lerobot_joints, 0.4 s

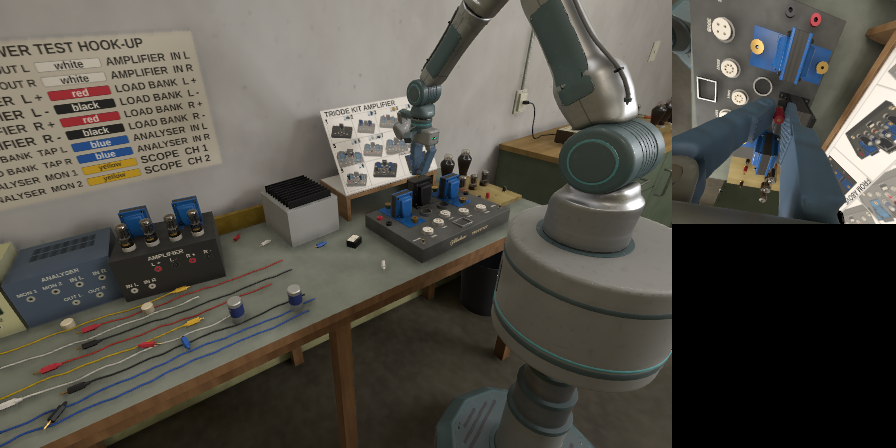R joints 18 29 111 0 37 89, 521 -156 183, 3 -1 -100, 96 -28 4, 12. Torso joints 253. Base. Camera -11 791 589, 61 -63 -49, -74 -67 -7
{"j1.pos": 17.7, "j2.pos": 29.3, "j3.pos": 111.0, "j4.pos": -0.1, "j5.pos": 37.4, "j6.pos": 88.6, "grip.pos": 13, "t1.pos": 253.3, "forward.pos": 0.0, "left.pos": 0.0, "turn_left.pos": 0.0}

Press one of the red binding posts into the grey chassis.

{"j1.pos": 17.8, "j2.pos": 29.3, "j3.pos": 111.0, "j4.pos": 0.0, "j5.pos": 37.4, "j6.pos": 88.5, "grip.pos": 0, "t1.pos": 253.3, "forward.pos": 24.9, "left.pos": 74.2, "turn_left.pos": -0.1}
